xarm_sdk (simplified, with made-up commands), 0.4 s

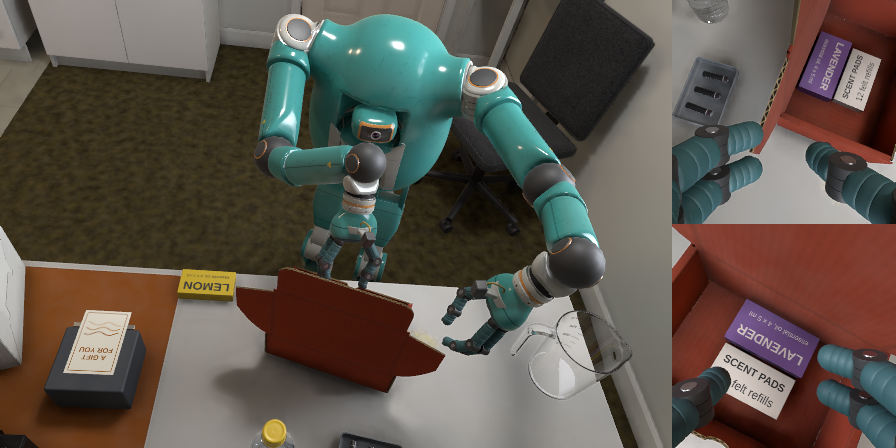R 578 74 195, 50 10 -86, 50 -84 20, 51, tips 0 -40 146, 12 28 147, -12 27 146. L 648 279 263, 17 -47 -86, -93 -36 1, 25, tips 0 22 145, 12 -20 146, -12 -20 146. Base. Camera 1122 129 991, -64 -11 -76, -30 95 12
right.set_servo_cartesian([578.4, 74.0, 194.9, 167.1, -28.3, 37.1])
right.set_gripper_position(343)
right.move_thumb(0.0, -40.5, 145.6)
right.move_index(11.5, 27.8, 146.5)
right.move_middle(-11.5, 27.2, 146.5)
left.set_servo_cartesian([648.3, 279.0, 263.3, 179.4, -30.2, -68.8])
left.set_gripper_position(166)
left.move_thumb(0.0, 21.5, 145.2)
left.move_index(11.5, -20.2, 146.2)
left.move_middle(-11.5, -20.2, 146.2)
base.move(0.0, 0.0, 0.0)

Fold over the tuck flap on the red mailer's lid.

right.set_servo_cartesian([585.9, 67.6, 250.5, 159.5, -29.5, 56.4])
right.set_gripper_position(241)
right.move_thumb(0.0, -31.8, 145.7)
right.move_index(11.5, 24.2, 146.5)
right.move_middle(-11.5, 23.6, 146.5)
left.set_servo_cartesian([648.4, 279.2, 264.1, 179.5, -30.3, -68.8])
left.set_gripper_position(170)
left.move_thumb(0.0, 21.9, 145.2)
left.move_index(11.5, -20.6, 146.3)
left.move_middle(-11.5, -20.6, 146.3)
base.move(0.2, -0.1, 0.0)
